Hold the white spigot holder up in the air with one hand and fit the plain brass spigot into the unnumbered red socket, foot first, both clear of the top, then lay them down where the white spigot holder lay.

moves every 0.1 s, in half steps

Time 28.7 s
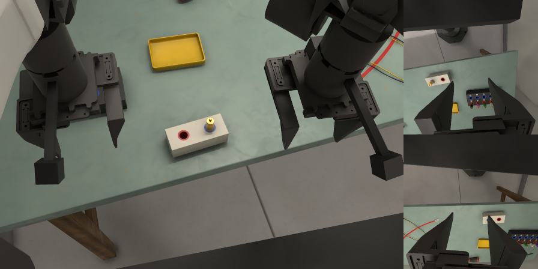C562 R545617309500600500402500480075 L463617304500600500402500482075

L500500500500500500466
R496504507501492505500 L509504512508506498500
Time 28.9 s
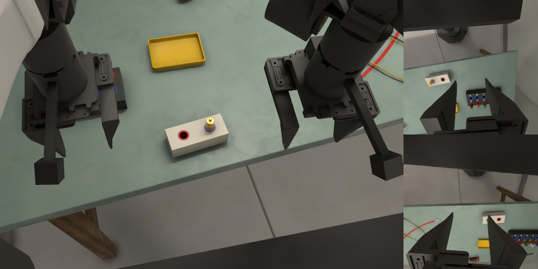C562 R545617309500600500402500480075 L463617304500600500402500482051

R487508518506482513500 L522512529520514493500
R479518529510468522500 L538520547534524489500
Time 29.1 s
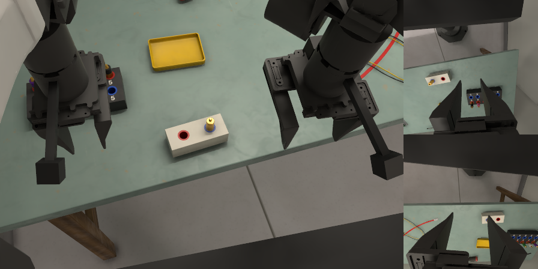C562 R545618309499600501403499477075 L464618305500600503401501483041

R473528540514458529500 L553528556542532487500
R470532548516452532500 L563528564548538484500
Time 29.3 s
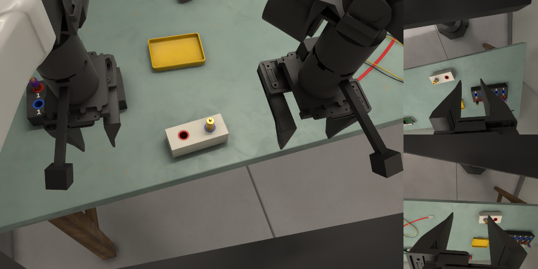C562 R544621311495600502405496469075 L467621308503599510401504490041

R467532553520446534500 L567526568553540484500
R465530553521444535500 L569528569553542484500
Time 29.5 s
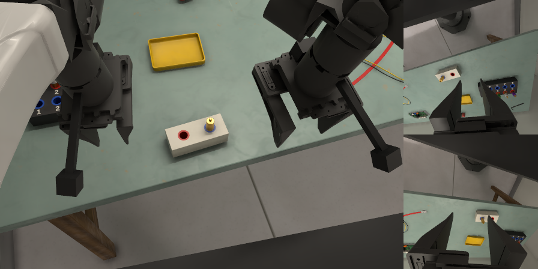C562 R543623314490599504408492461075 L470622310506598516400507497041

R465532553521442535500 L569528569553542484500
R466538552520442534500 L571528569552542486500
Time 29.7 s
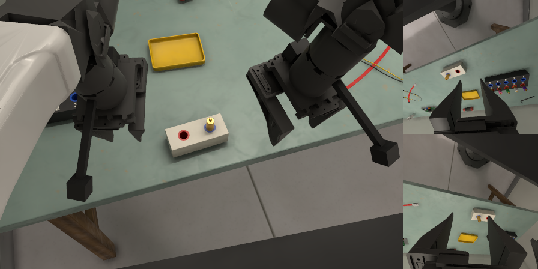C562 R541627317482598506416488448075 L476626314512596527401510509041

R467546550518440533500 L572528571553542484500
R469552549516440532500 L573526570555544485500
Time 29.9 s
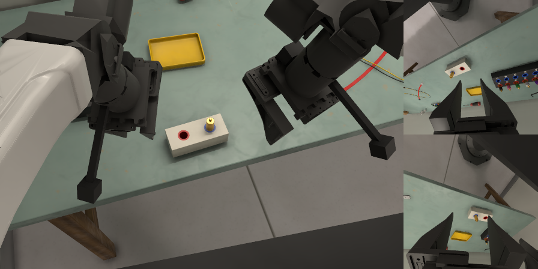C562 R540630320478597506421486440075 L479628316516593532402511516041

R470558548514440531500 L575524571556544484500
R469558549514440531500 L576524569555544485500
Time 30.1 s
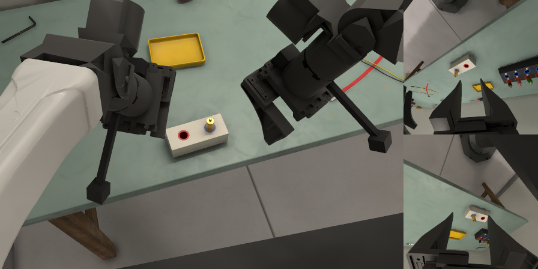C562 R539634323470595505432482429075 L485633320524588541405512529041

R468556548514440531500 L577524570555544485500
R468558548514440531500 L578526568553546484500
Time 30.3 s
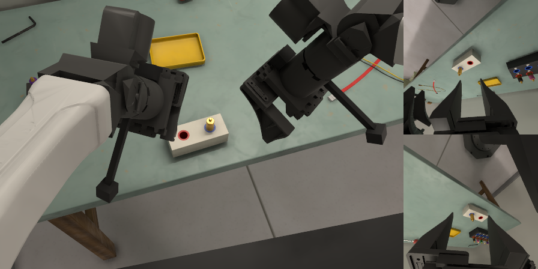C562 R538637325465594504440481422075 L488635322528585545407512536041

R468558544514440531500 L579528566553546484500
R470556540514440531500 L578528565553546484500
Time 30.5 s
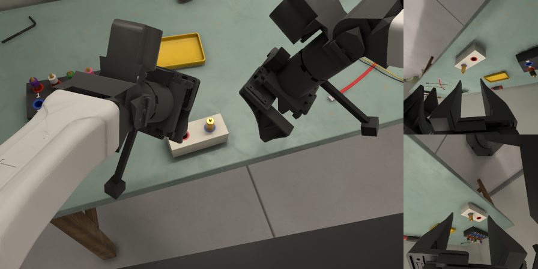C562 R536641329458591501454480414075 L494638326537577551413510548041

R471554539514440531500 L578530561553546484500
R471554539514440531500 L576532556550546485500
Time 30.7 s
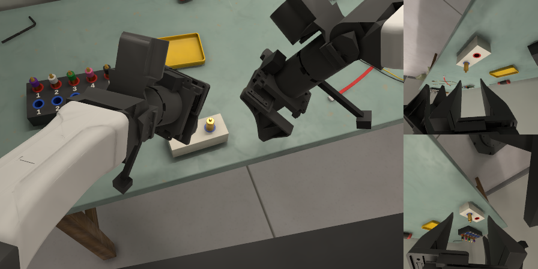C562 R535645331453588498466480408075 L498642330544571555418508557041

R474554538514440531500 L573532549547544486500
R474552538516440532500 L566532542544540488500
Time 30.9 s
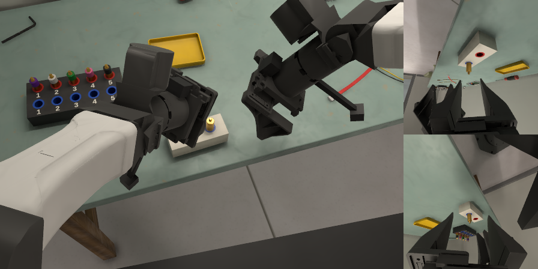C562 R534648334448585495478481404075 L502645332551566556423505564041

R474548538516440532500 L555534532536534489500
R473544540518442533500 L542534519526528492500
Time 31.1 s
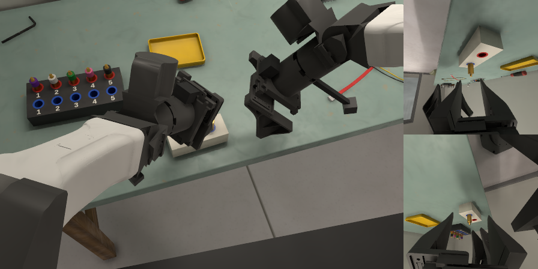C562 R533651337444582491491483402075 L506649334556561556428502569041

R472540541518444533500 L527530509515520495500
R474536538515450530500 L516522505508512498500
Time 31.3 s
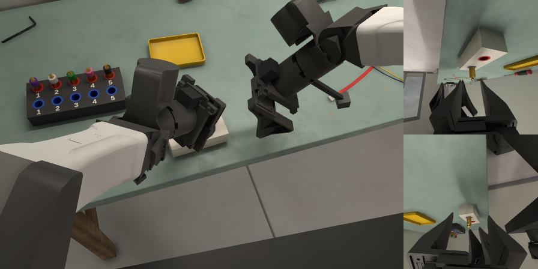C562 R532655339441580486503486401075 L507651334558559556431501572041

R478532534511458525500 L510514499504508498500
R481524528507470520500 L505512496
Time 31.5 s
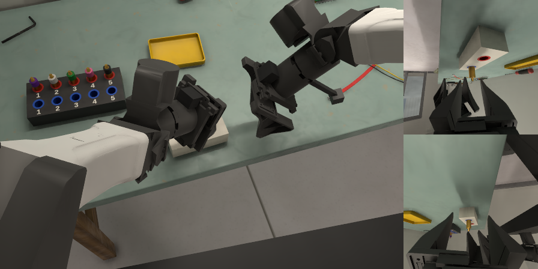C562 R531658341439577482513488402075 L507651335559558556431500572041

R488516521502480513500 L504512493500504500500
R493512512
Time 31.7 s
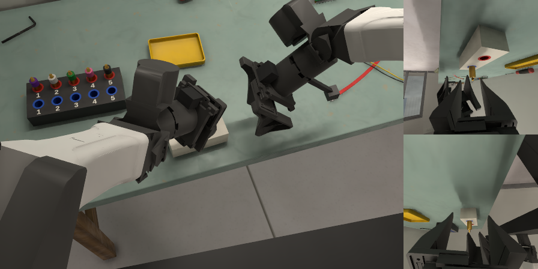C562 R531659342438576481517489402075 L507651335559558556431500573041

hold
hold
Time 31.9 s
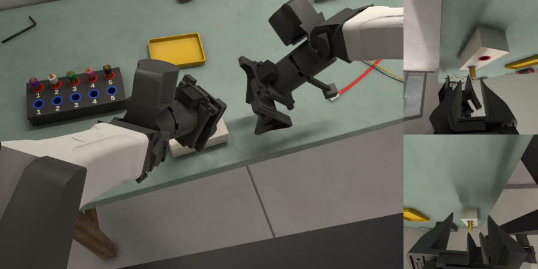C562 R531659343437576480519490402075 L507651335559558556431500573041

R498504499
hold
L508512509503500499500
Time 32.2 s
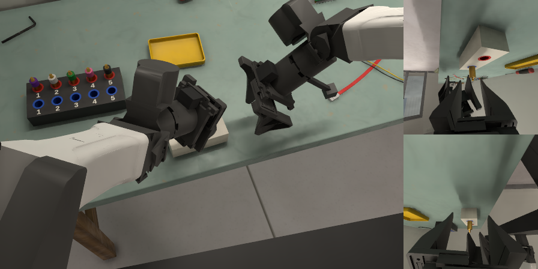C562 R531659343437575480519490402075 L507651335559558556431500573041

L518510533508496498500
L526518547510494499500
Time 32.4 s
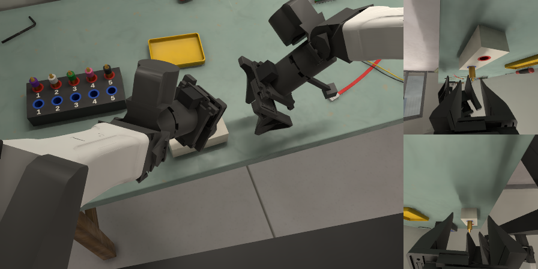C562 R531659343437575480519490402075 L508652335560557556431500573041

L532528553510494499500
L531522550
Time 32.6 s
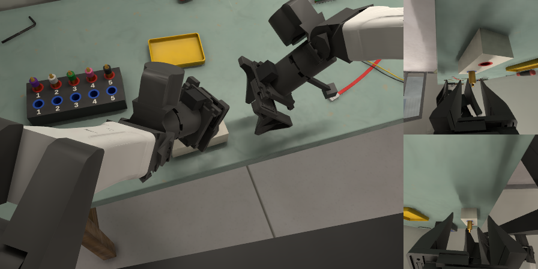C562 R531659343437575480519490402075 L509655337559558556431500572041

L524514539508496498500
L516506528
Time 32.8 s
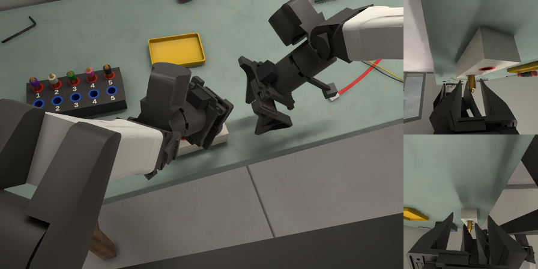C562 R531659343437575480519490402075 L511658339558557557431499572041

L510498522505498499500
hold
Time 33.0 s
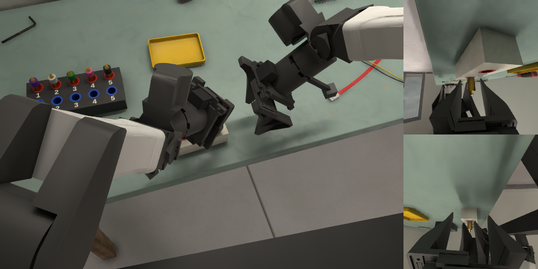C562 R531659343437575480519490402075 L511658340558557558430499572041

L509494517
L508496514503498499460
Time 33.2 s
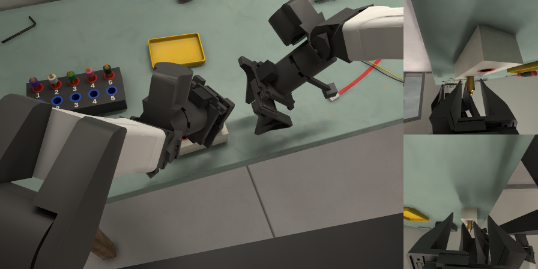C562 R531659343437575480519490402075 L511658340558557558430498572041

hold
hold
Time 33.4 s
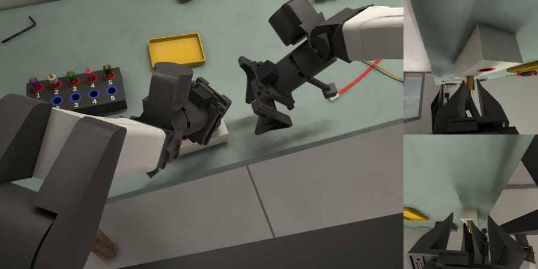C562 R531659343437575480519490402075 L511658341558557558430498572016

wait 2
L507486508
L507466504501498498500
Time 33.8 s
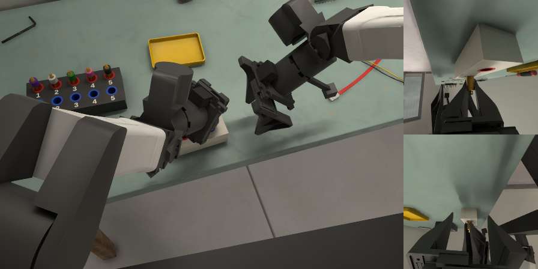C562 R531659343437575480519490402075 L511658341558557558430498571015

L506446501
L506426497498498499500
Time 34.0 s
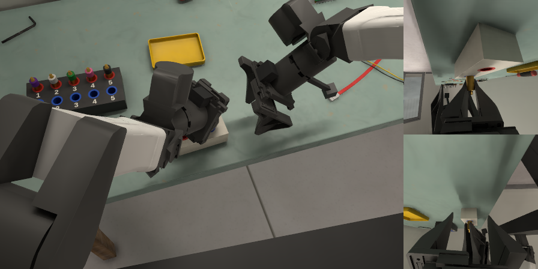C562 R531659343437575480519490402075 L511657340558557558430498571015

R487508502498492508500 L509404496499504497500
R466516506503482518500 L513390501504512493500
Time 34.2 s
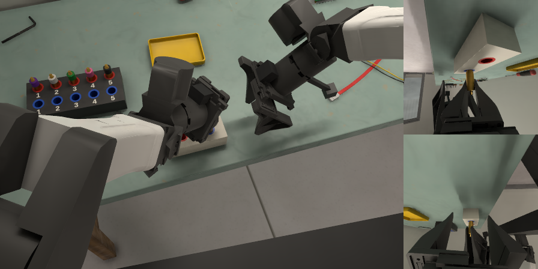C562 R530659343437575480520490402075 L511653340558558557430499571015

R451526509507472525500 L505390491507520488500
R439534509508466530500 L491398476508530482500
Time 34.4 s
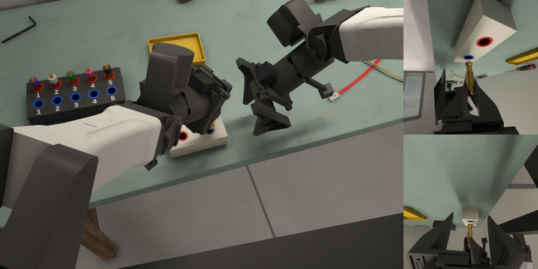C562 R529660343436573477524491403075 L511646340560556557431499573015

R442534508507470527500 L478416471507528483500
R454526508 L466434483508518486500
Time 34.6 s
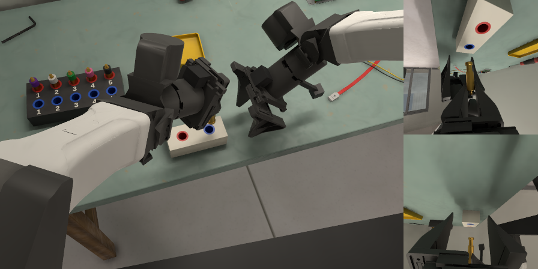C562 R526663343434570473531493405075 L510640339565553555435501576015

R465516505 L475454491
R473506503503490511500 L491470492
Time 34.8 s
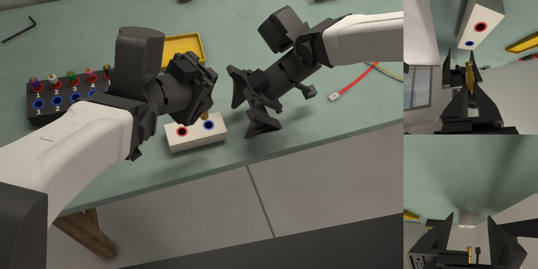C562 R524665343433569471534495406075 L507636338567551555436501577015

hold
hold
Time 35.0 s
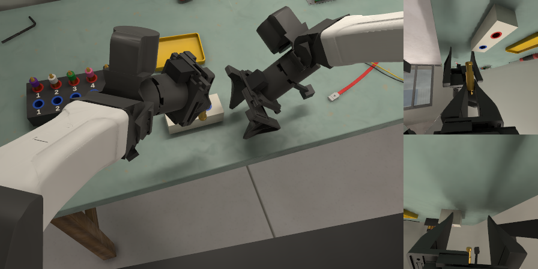C562 R523665344433568471536496407075 L506636338568551553438502578015

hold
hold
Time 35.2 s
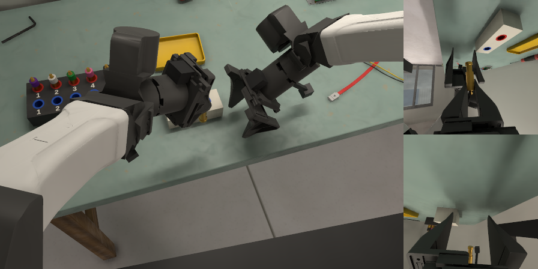C562 R523665344432568471536496407075 L506637337568551552438502579015

R487506502 L502474501509506496500
R493510512495498501500 L498450496510516490500
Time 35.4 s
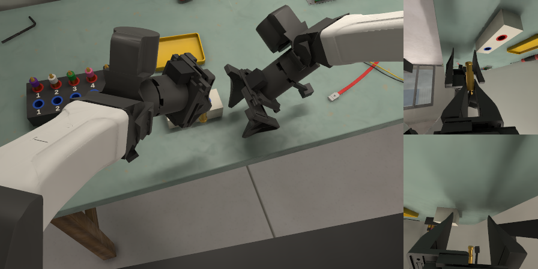C562 R523665344432568471536496407075 L506637337568551552438502579015

R497514526492500498500 L492422491514530483500
R493516544490502497500 L476396493518536476500
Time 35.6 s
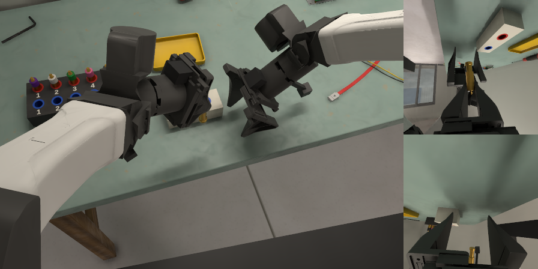C562 R522665346432568471536496407075 L506635336571550550441503580015

R487518555489504496500 L468378500522538474500
R479522564491508495500 L470396508
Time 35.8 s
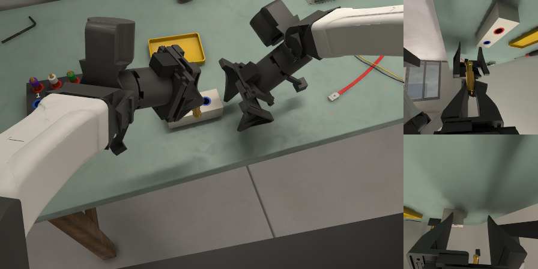C562 R521666350432568471535496406075 L502629337576545547445504584015

R468526560494510494500 L479430509513522485500
R451526534498508496500 L491462504508514491500
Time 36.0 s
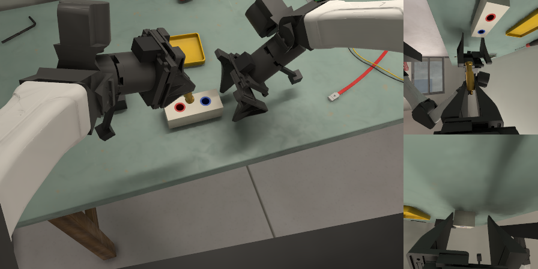C562 R518666356432568473533496406075 L499623339580539546449502586015

R435524509500506496500 L499482502503508495500
R433522489500504496500
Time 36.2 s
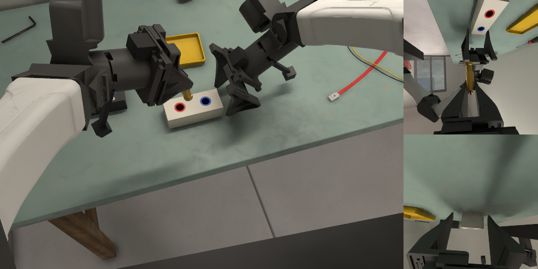C562 R516667358431568474532496405075 L499622339581538545451502587015

R430520481502500497500
R443518486
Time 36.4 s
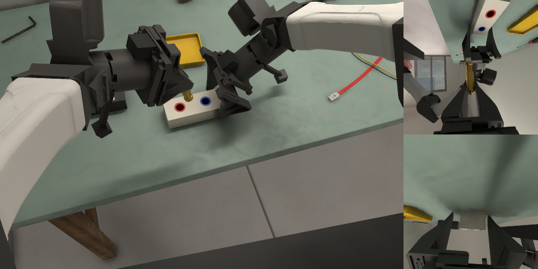C562 R510668356432568473533496406075 L499622339581538544451503587015

R465516496503500499500
R484516504
